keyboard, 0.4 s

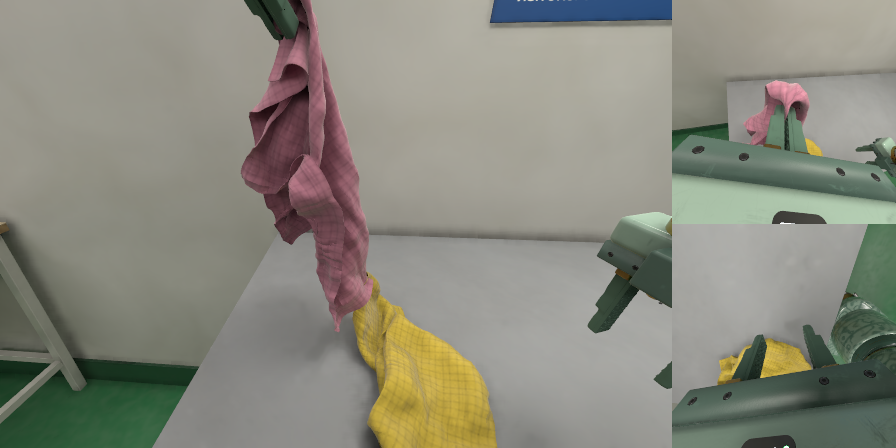R 297 224 195, -1 100 9, 25 9 -96, 50. L -53 -65 323, 34 58 74, 91 0 -42, 2. Base. Head 5 25. Camera 521, 0 42 91, 100 0 0

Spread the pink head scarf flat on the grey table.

L> x2
